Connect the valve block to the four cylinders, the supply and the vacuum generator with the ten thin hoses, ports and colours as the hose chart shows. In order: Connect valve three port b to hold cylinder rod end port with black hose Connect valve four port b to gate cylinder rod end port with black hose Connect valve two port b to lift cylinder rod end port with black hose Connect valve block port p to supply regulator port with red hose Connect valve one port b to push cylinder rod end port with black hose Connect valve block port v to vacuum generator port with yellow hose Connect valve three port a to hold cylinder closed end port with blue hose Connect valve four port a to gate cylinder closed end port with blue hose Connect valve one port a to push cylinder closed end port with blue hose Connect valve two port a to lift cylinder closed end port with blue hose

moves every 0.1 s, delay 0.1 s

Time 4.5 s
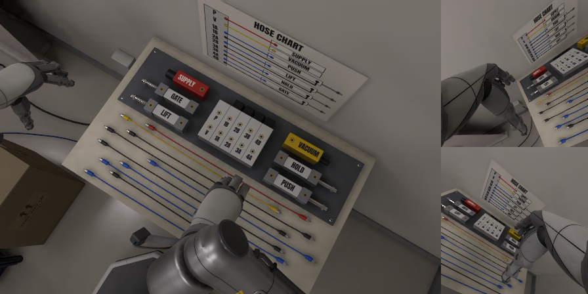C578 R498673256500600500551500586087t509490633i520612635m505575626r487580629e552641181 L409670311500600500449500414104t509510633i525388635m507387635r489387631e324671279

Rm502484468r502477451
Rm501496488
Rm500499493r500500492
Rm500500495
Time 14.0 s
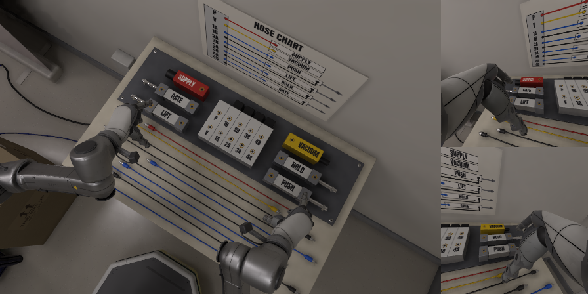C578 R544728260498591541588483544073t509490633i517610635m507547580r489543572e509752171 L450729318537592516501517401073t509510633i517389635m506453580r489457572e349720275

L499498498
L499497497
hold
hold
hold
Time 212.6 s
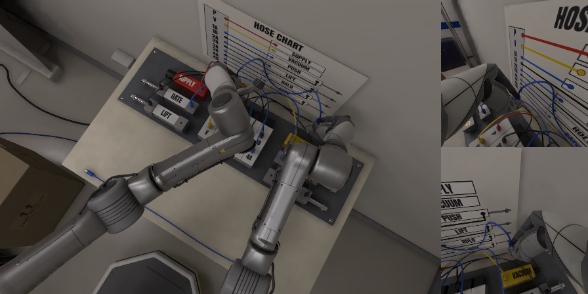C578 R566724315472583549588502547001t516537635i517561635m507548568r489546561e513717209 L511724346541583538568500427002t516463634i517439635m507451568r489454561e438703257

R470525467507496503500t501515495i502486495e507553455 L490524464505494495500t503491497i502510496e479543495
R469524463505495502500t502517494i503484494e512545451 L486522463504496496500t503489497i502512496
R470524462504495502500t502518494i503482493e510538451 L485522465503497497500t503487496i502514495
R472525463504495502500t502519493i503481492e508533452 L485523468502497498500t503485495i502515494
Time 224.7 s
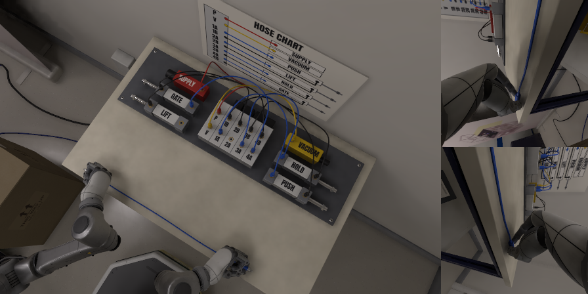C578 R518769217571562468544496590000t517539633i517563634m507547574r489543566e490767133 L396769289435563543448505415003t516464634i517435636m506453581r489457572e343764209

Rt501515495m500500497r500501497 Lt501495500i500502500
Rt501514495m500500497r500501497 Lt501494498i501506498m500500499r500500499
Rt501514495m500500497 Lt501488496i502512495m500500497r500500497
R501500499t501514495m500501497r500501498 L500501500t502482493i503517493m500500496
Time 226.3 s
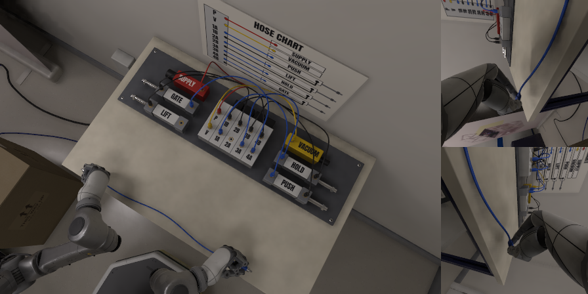C578 R517761218571563469544496590000t517540634i517564635m507549569r489547560e489767137 L397761288436563543448505415001t516462634i517438635m507452570r489455561e347765211

R517488523501502499500 L526488519501500500500e527498527
R522485530501502499500 L533485525502500499500e535497530
R524485534502502499500t501508498i501492498 L537485527e539494531
R525487536t501510497i501491497m500500499 L538487529502500499500t501491497i501508497e538491530
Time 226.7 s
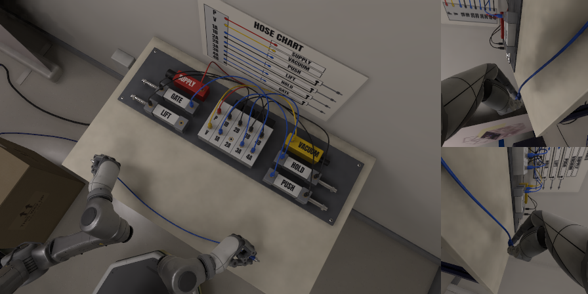C578 R525756229571562467546494589000t517540634i517564635m507549569r489546561e495764152 L410756298436563544448506415001t516462634i517438635m507451569r489454561e362763225

R526491536502501499500t501511496i501489496r500501499 L539490530t501490497i501510497m500500499e536490528
R526495536503501499500t501513495i502487495 L539495530502500498500t501488496i502512496r500499500e534489526
R527498537503501499500t501514495i502486495 L540498530502501498500t501486495i502513495
R527499537503502499500t502516494i503485494 L539499530502501498500t502485495i503515495
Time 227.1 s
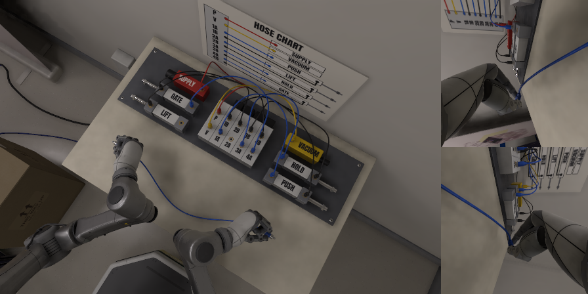C578 R535753244571562467548492587000t517540634i517563635m507549568r489547560e499760163 L425753310436563544449508414001t516462634i517438636m507451569r489454561e375760234

R526499537t502516494 L539499531502501498500t502483494i503516494e527480528
R526499538502500499500t502516494 L537499533t502483494m500500499e523475533
R524500537502500499500t502516495e516479526 L532500533502501499500t502483494r500500499e523477527
R521503533502500499500t502516495e521478523 L526503531t502484494e520481521
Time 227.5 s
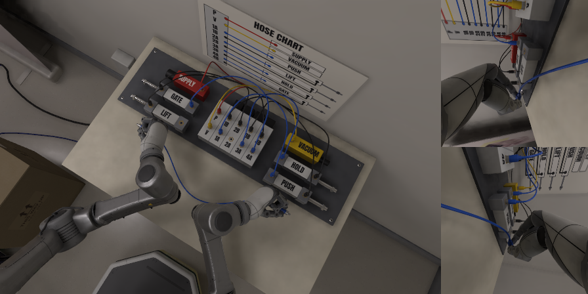C578 R547753261570562466551490585000t517541633i518563635m507549568r489547560e504752176 L443753324436562546449511415000t517462634i518439636m507451568r489453561e388751246

R516507523t502516495e515484516 L517507522t502484494e509484519
R508511511t502516494e508492506 L507511512t502484494e500490513
R502510503t501515494i502484494e506496500 L501511504t502484494e498497504
R500505500t501515494 Lt502486496i502514495e499499501
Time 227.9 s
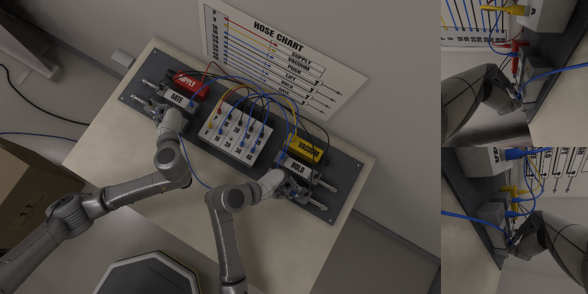C578 R554756272571562466552488585000t517541634i518563635m507549568r489547560e510745183 L451756335437562546449512415000t517461634i518439636m507451568r489453560e393744253

Rt501515494 Lt501488496i501512495
Rt501516494 Lt501493498i500507497
Rt501516494 Li501507498r500500501
Rt501515494 Li501507498m500500501
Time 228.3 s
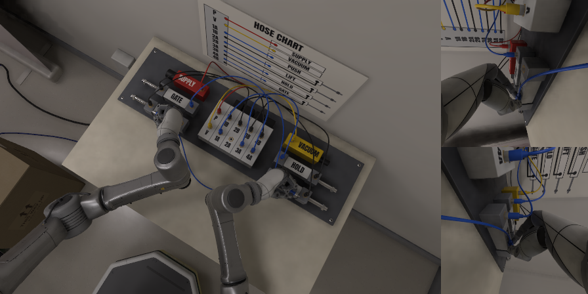C578 R554757272571563467551488585000t517541634i517563635m507548568r489547560e511745183 L451758335437562547448512415001t516462634i517439635m507451568r489453560e392744254

Rt501516494
R500501498t501512496i502488496 L499500499t501495499i501506498r500501501
Rt500509497i501491497 Lt501496499i501505499m500501502r500501502
R500503498t500507498i501493498 L500501499t501496499i501504499m500501503r500501503
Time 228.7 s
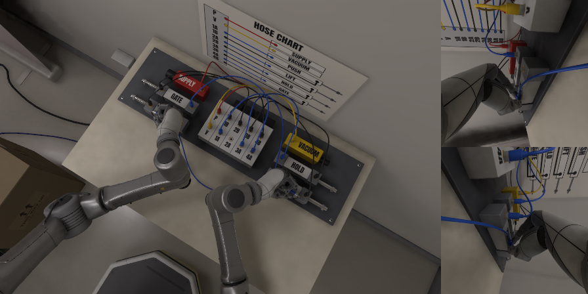C578 R554758272571563467551487585000t517541634i517563635m507548568r489547560e511745182 L451758335438562547448512415001t516462634i517438636m507451568r489454561e392744254

R500504498t500505499i500494499 L500503499m500501504r500501503
R500505498t500504499i501495499m500500502r500499501 L500504499
R500506498t500504499i501495499m500499503r500499502 L500505500
R501507498t500504499m500499504r500499503
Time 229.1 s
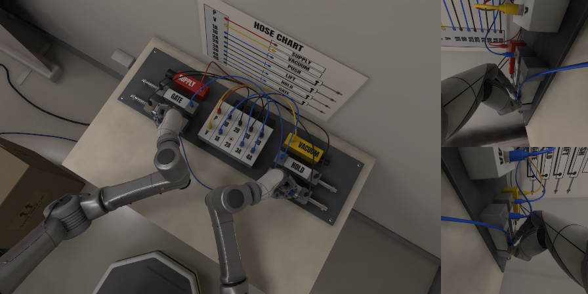C578 R554758272571563467551487585000t517540634i517564636m507548568r489547560e510745183 L451758335438562547448513415001t516462634i517437636m507453572r489455564e392744253

R501506498t500503499r500499503 L499504500m500500501r500500501
Ri501495498m500500503r500499503 Lt501497499
Lm500500501
Ri501495499m500500502r500499502 Li501504499m500500501r500501501
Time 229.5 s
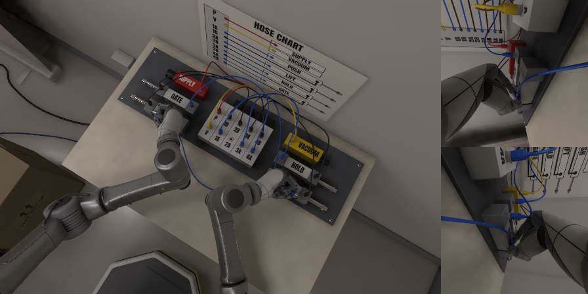C578 R554758272571563467551487585000t517540634i517565636m507547572r489545564e510745183 L451758335438562548448513415001t516462634i517437636m507453573r489455565e392745253

R500503498t500507498i501491498 L499503500t501492498i501508497
R500502498t501513496i502485495m499500500r500500499 L499501499t502486496i502514495m500500499r500500499
R501501498t502518494i504480493m500500497r500501498 L499500499t502481494i503519493m500500497r500499497
Rt502518494r500501497 Lt502482494
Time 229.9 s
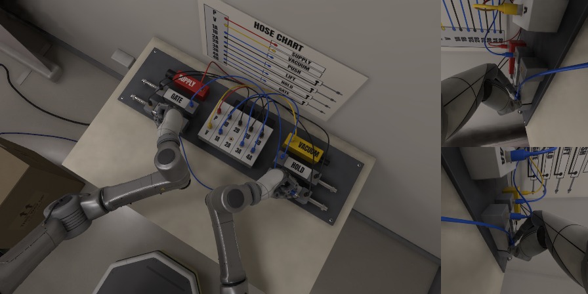C578 R554758272571563467551487585000t517541634i517565636m507547574r489544565e510745183 L451758335438562547448513415000t517461634i517438636m507453573r489456565e392745253

R499496499500500501500t501518494i503481493m500500497r500501497 L501496499499500498500t502483494m500500497r500499497
R498489502501499503500t501517494m500501497 L504487500498500497500t502483494m500500497
R498475505502499504500t501515495i501483494r500501498 L505473501497501495500t502485495i503516494m500499497r500499498
R498459506503499506500t501509497i502489497m500501498 L501459503496501493500t501491497i502510496r500499498
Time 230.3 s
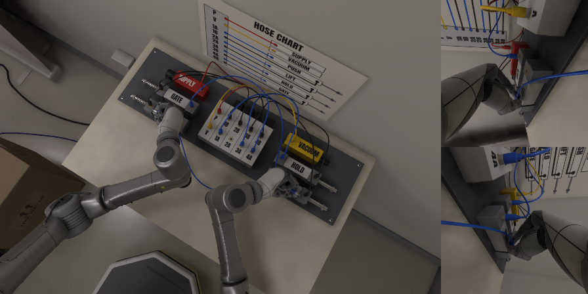C578 R554755273569565468551488585000t517541634i517564636m507548569r489546562e510745183 L452755335440565546448512415000t517461634i517438636m507453570r489454562e393744254

R498450505504500508500t501508497i502491497 L494451507495500493500t501492498i502510497
R499448504503500508500t501510497i502489496e507479521 L489449509495500494500t501490497i501511496
R500449503502500507500t501512496i502487495 L486449511495499494500t502487496i502513495
R501450502502501507500t502514495i502485495 L484449512495499494500t502485495i502515495
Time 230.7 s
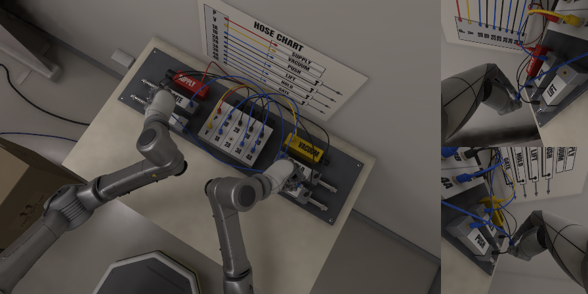C578 R553732276560575473552490585000t517540634i517564635m507549568r489546561e513736192 L449732339448575540450511414001t516462634i517438635m507452568r489453560e396736261

R501451504503502508500t502516494i503484494 L484450513494499494500t502483494i503516494e505473522
R501451505504502510500t502518494i503482494 L484452514493498492500t502481493i503518493e507469523
R501459508506504511500t502518493i503481493 L489459517491497490500t502482494
R502472513509507511500t502516494i502483494 L498471520490496489500t502482494
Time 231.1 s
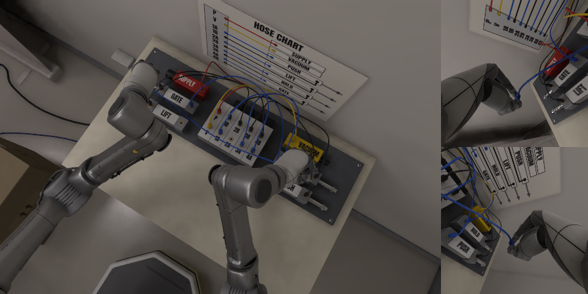C578 R554714279549584475555492583000t517541634i518564636m507549568r489546561e514727200 L444714345456584532452508413000t517462634i517438636m507452568r489453560e397728268

R504482517510509510500t502515495i501485495r500501499 L506481522491495489500t502482494
R505487519511510508500t501509498i500490497m500500499 L510487524492495490500t502482494
R505489519511512505500t502511497i501488496 L512489526493495491500t502482494
R503491519511513504500t502513495i502486495 L512490526494495491500t502482494
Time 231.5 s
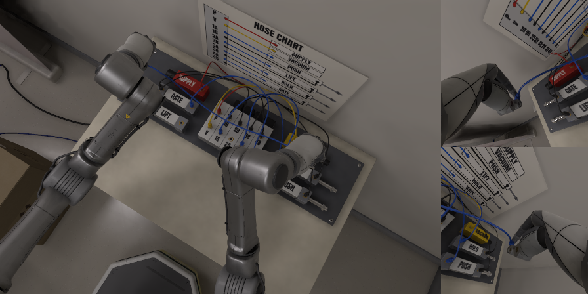C578 R555706288532593484570489571000t517540635i517564636m507549567r489547560e511715211 L448706357469594514460500408000t517462634i517438636m507452568r489453560e406710275

R502492519512512504500t502515494i503484494 L512492526494495490500t502482494
R502493519512512503500t502517494i503483494 L511494526495495490500t502482494
R501494518511513502500t502519493i503481493 L510494524496495491500t502482494
R500495518511513502500t503519493 L510495522496494490500t502482494
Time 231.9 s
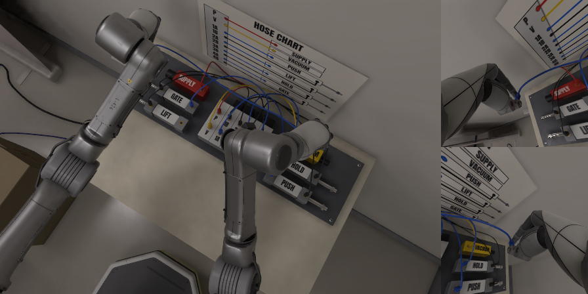C578 R556704297525597493581483556000t517540634i517564636m507549567r489547560e508710215 L453704367481598503467496406000t517462634i517438636m507452568r489453560e411698278

R499496518511512502500t502519493 L509496519497494489500t502482494
R498497516511512502500t502519493 L506497515497494489500t502482494
R495498515512512503500 L505499511498494489500t502482494
R492499515513511503500 L505501507498493488500t502482494
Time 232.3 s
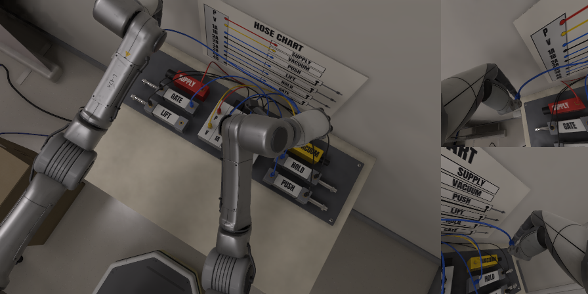C578 R555703306520598504591480536000t517540634i517564636m507549567r489547560e504703219 L457703375497600495474494404000t517462634i517438636m507452568r489453560e414684281

R488503516512510503500 L507503502499493488500t502482494
R484505518512510503500 L511505498499493487500t501488496i502513495
R481507519512511503500e488491506 L516508494499493487500t501492497i501508497m500499499
R478510520513511503500e492491506 L519511491499493488500
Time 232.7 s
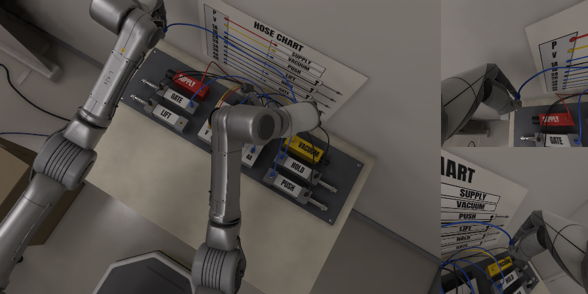C578 R549705315517597519597480516000t517540634i517564636m507549567r489547560e499700222 L462704376516598492484495401001t516462634i517438636m507452568r489453560e414684280

R477512520513510503500e492491505 L522512489499493488500
R476514519513510502500e491491506 L524514488500493487500t501492498
R475516519513511502500e487489506 L524516487500493487500
R474518519513511502500e483486508 L524519486500494487500t501491498i502509497
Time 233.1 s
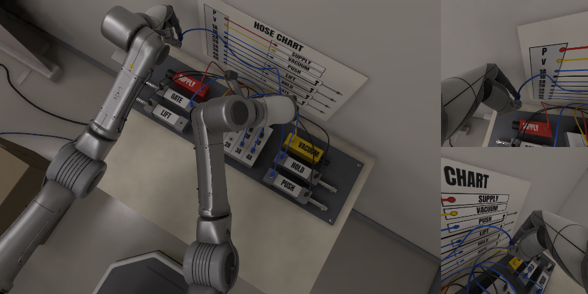C578 R537712327519591536598482493000t517540634i517564636m507549567r489547560e493697225 L475711372538592494495496400002t516463634i517438635m507451567r489453560e417697275

R474521517514510502500e482489508 L523523484500495487500t501491498
R476526512514510502500e480495505 L520527484501496487500t501490497
R477527502513509503500e488508500 L511529478501500488500t501491497
R478526489511507503500e503526491 L497529467501504490500t501491497e479552481
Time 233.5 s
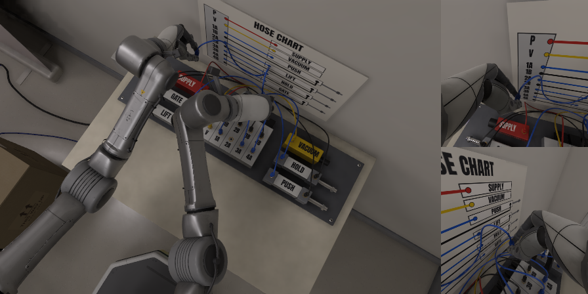C578 R527721334523584549596487477000t517540634i517564636m507549567r489547560e487695227 L483721366553585497500497400002t516462634i518438636m507451567r489453560e419709269

R478524479509506503500e513534485 L487526459501506492500t501489497i501512496e461555483
R478522475507505504500e516532484 L482524456501508494500t502487496i502513495e452548485
R479522474506503503500e512529484 L481523456501509495500t502485495i502515494e446541489
R481523474504503503500e506529483 L480525457500508496500t502484495i503517494e444534489
